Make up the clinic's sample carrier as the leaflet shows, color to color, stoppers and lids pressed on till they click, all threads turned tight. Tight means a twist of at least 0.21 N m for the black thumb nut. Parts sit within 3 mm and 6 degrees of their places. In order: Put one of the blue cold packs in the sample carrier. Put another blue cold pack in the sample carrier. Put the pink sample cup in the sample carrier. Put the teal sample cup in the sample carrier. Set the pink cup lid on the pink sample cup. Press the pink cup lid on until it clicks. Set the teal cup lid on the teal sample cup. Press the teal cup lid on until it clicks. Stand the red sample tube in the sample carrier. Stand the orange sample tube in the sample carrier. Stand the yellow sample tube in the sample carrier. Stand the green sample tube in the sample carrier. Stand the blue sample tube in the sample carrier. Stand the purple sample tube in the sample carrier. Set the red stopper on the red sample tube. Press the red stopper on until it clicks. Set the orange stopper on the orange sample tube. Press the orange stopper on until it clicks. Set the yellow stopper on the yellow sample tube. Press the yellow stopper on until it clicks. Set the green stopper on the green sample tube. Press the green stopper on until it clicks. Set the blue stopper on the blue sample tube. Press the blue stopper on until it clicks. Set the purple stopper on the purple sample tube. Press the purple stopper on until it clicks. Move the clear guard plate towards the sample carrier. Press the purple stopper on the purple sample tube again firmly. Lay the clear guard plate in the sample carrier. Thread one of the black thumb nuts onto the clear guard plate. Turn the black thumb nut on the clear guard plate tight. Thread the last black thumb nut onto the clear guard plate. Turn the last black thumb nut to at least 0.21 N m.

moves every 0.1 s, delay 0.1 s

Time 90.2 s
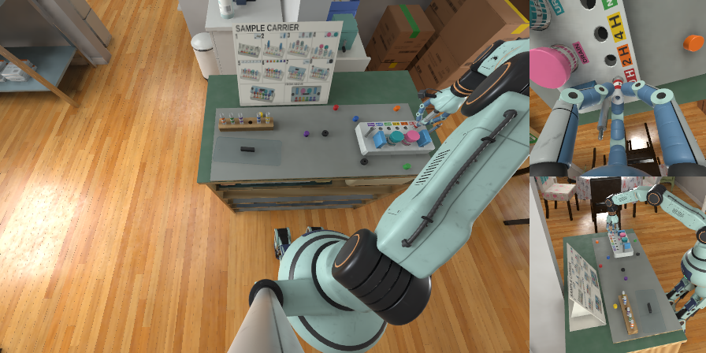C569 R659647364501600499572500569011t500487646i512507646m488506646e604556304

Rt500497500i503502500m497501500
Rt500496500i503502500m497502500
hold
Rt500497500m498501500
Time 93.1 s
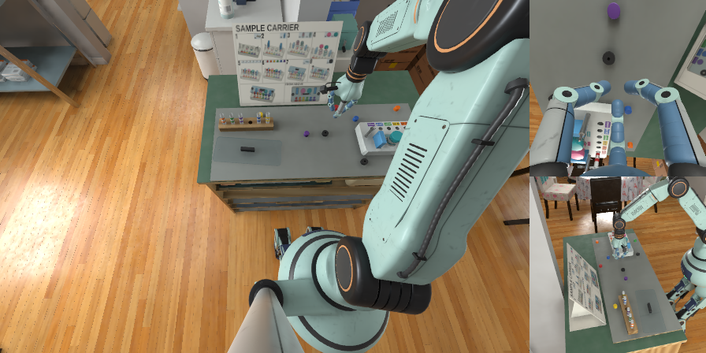C569 R563635368501600500531499595022t500481646i516509646m483510646e554524297

R446500503500493501500
R445500503500492501500
R446500502500492501500
R446500502500492501500
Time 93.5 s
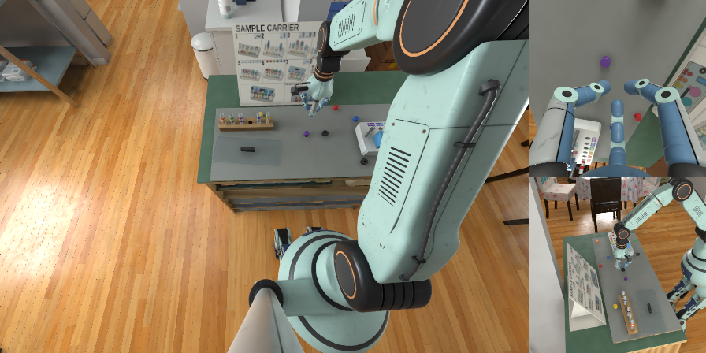C569 R539635369501600500519500598022t500481646i516509646m483510646e545525297

R446500502500492501500
R446501502500492500500
R446500503500492500500
R446500502500492501500
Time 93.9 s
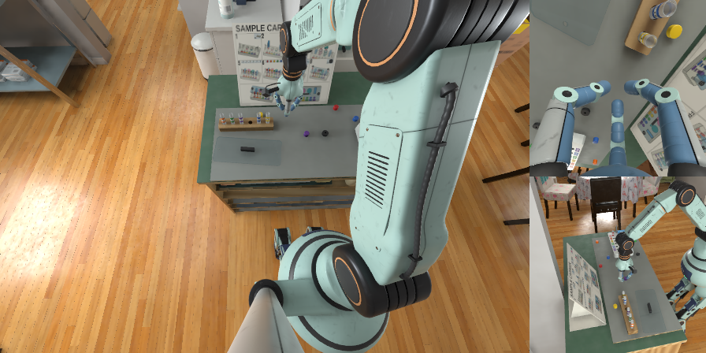C569 R515635370501600500507500600022t500481646i516509646m483510646e535528300

R446500502500493501500
R446500502500493501500
R446500503500492501500
R445500503500492501500
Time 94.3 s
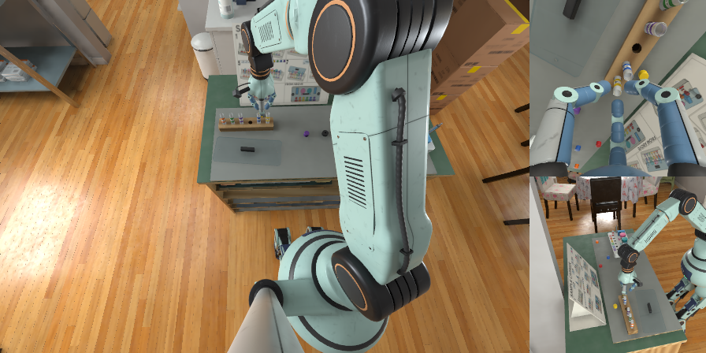C569 R491635371500600500496500600022t500481646i516509646m483510646e524535302

R446501502501492500500
R447501502501492500500
R451502502500493501500
R457505502500494501500
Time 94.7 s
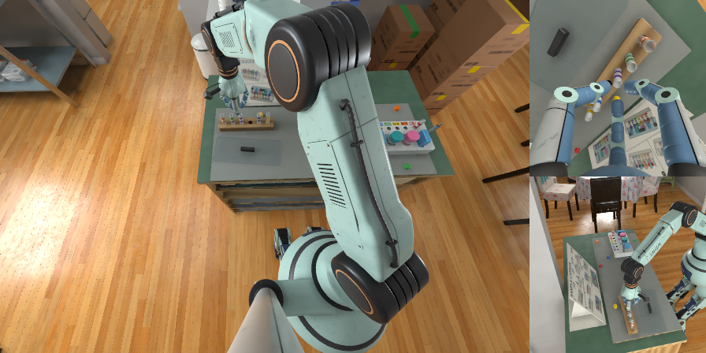C569 R467635372501600500484500599022t500481646i516509646m483510646e511546304

R469509501500495501500
R481511500500496501500
R492507501
hold
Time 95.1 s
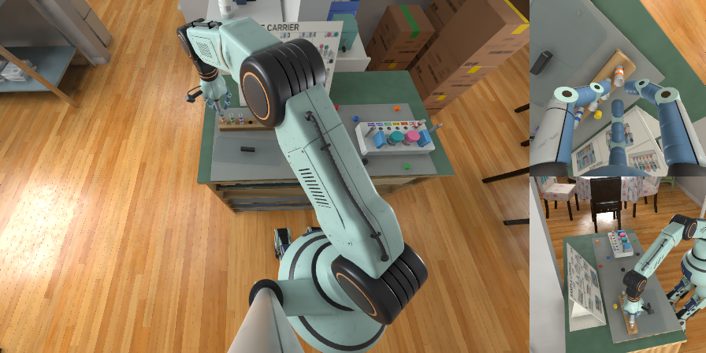C569 R455639372500600500477500597022t500481646i516509646m483510646e505554306

R500500500
hold
R500501499
R501507499
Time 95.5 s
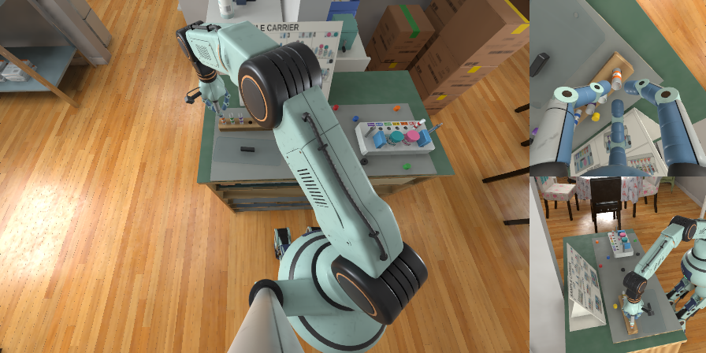C569 R455639372500600500477500597022t500481646i516509646m483510646e505553306

R501513499
R501516500
R500515500
R500512500
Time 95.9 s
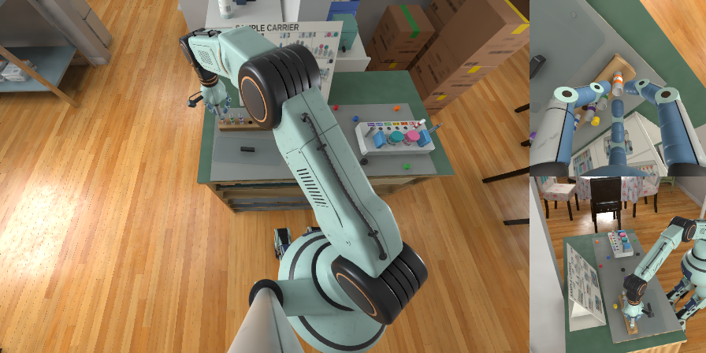C569 R455645372500600500477500597022t500481646i516509646m483510646e505555307

R500507500
R500503500
hold
Rt500505500i497498500m503498500
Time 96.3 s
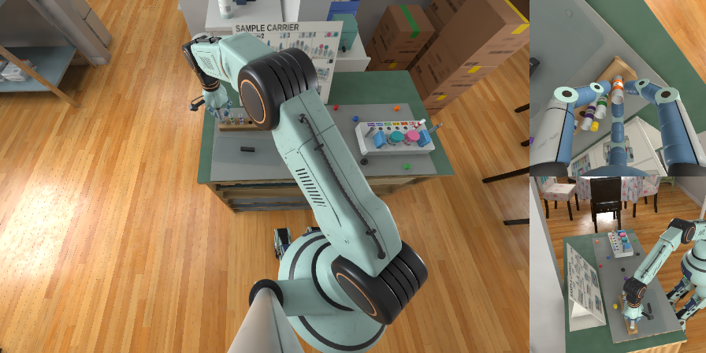C569 R455648372500600500477500597022t500481646i516509646m483510646e505556307

hold
Ri497498500m504498500
Rt500505500i496498500m504498500
Rm504498500
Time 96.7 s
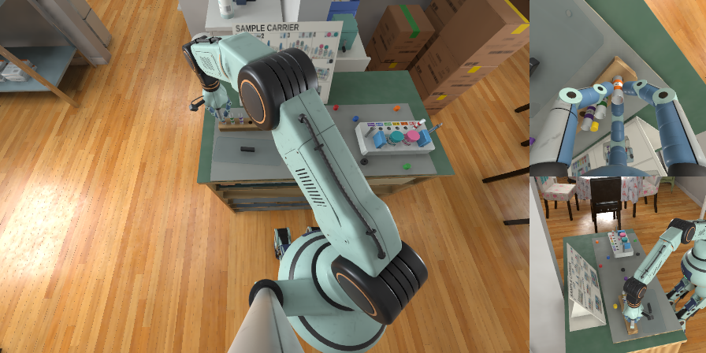C569 R455648372500600500477500597014t500485646i513507646m486508646e505556307

Rt500499500i496498500m499500500
Rt500502498i497498498m504498498
Rt500506497i493496496m508495496
Rt500507497m509495496
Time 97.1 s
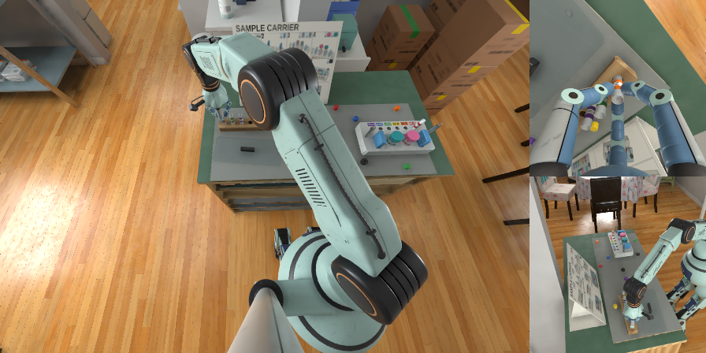C569 R455648372500600500477500597012t500486646i512506646m486508647e505556307

Rt500505498i495498497m507496497
hold
Ri495497497
Rt500505498m507496496
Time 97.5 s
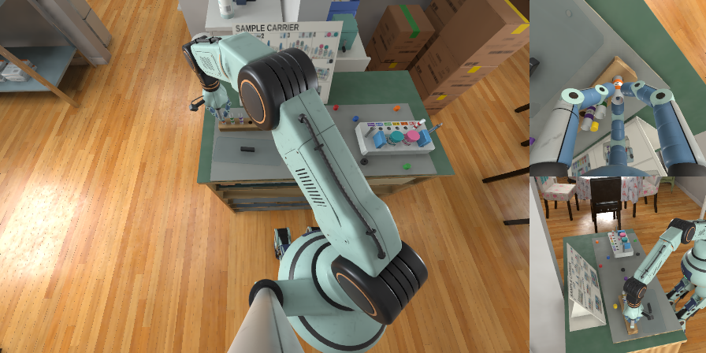C569 R455648372500600500477500597011t500487646i511507646m487507646e505556307

Ri494497497
R500495500m507495496
R500489500t500506497
R500483500
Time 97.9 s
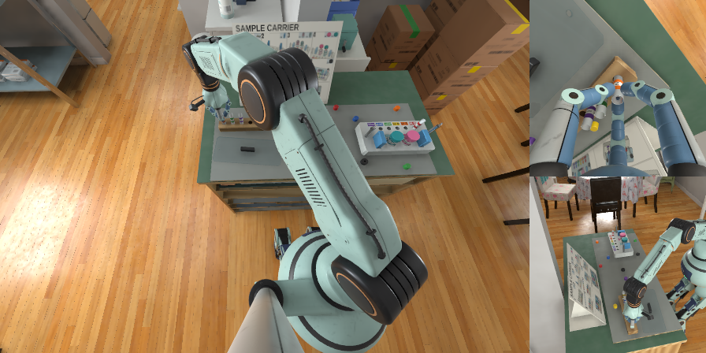C569 R455646372500600500477500597011t500487646i512506646m487507646e505555307

R501477500i493497497
R506465500m508495496
R513454499
R525454499i493496496
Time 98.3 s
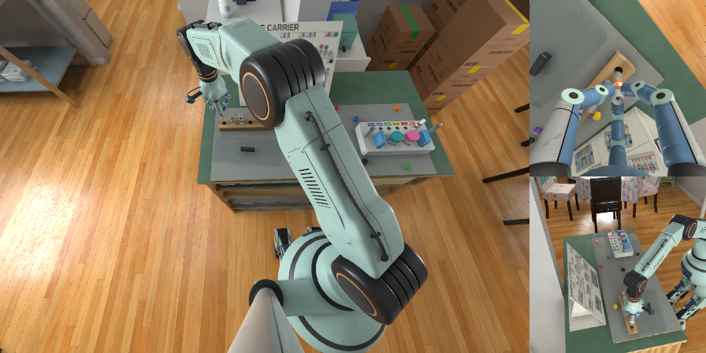C569 R457633372500600500477500597011t500487646i511506646m487507646e508547304

R536461499t500506497i492496496m509494495
R544467499
R548475498500500499500
R551480498
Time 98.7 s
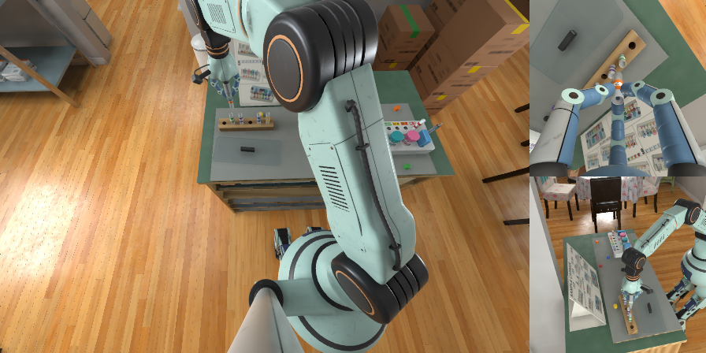C569 R473617371499600501477499597011t500487646i511506646m487507646e520533299

R553484498
R554489498
R554491498
R555493498
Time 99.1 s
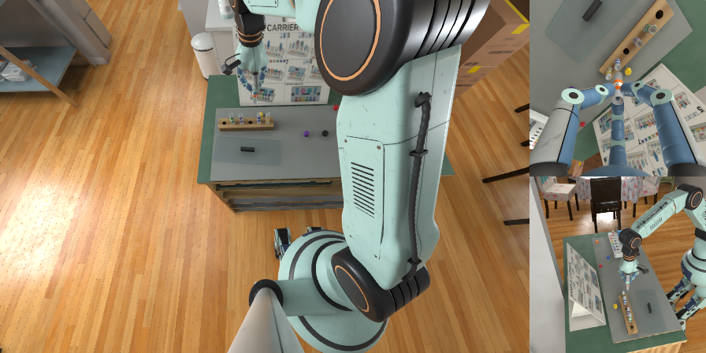C569 R497611370500600501477499597011t500487646i511506646m487507646e533523293

R555495498
R554497498
R555498498499500499500
R556499498
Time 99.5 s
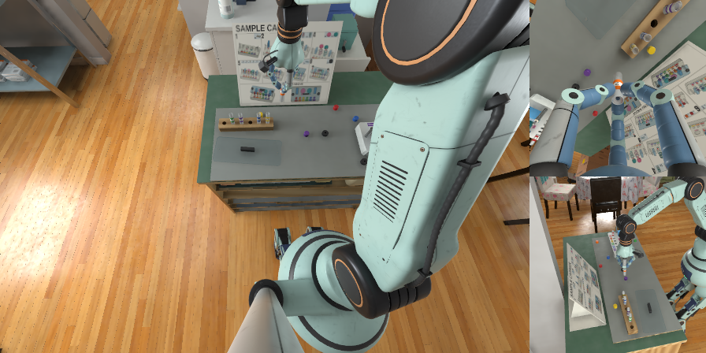C569 R521609370500600501477499597011t500487646i511506646m487507646e542518289

R555499498
R555500497
R554499498
R555500498
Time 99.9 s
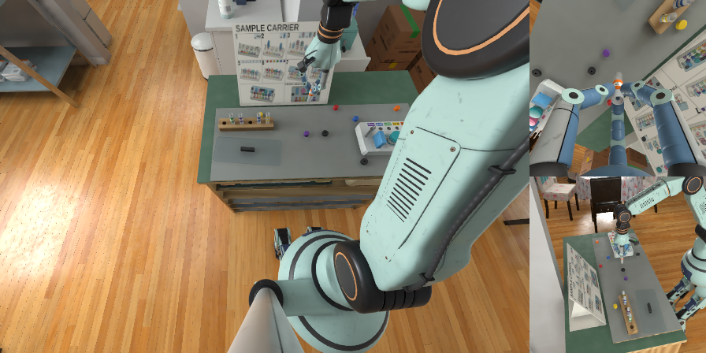C569 R546608368500600500477500597011t500487646i511506646m487507646e551516287

R554500498
R555500498
R555500498
R555500498
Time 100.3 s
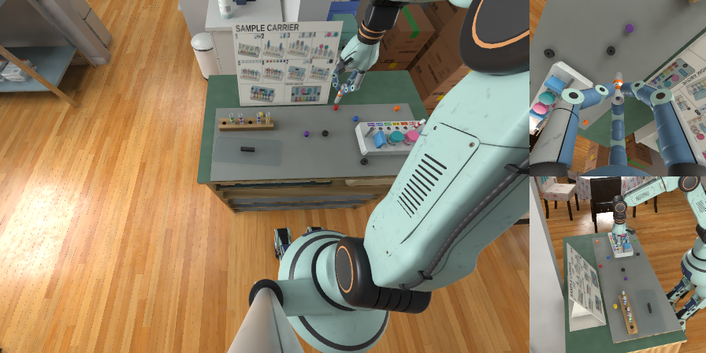C569 R570608367500600500477499597011t500487646i511506646m487507646e558517287

R554501498
R555502498
R555502498
R555503498
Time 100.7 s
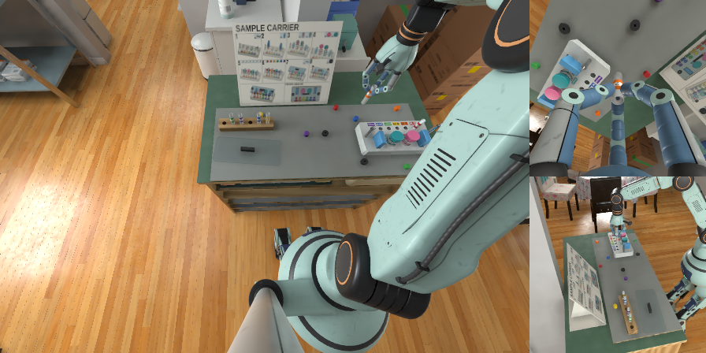C569 R594609367500600501477499597011t500487646i511506646m487507646e567520289

R555506498
R554508498
R554510498
R553514498
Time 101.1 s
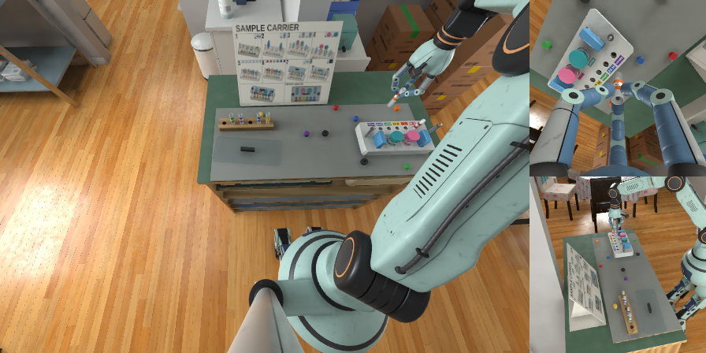C569 R619611366500600501477499597011t500487646i511506646m487507646e579526294

R551518497
R547524498500500500500
R543530498
R534536499
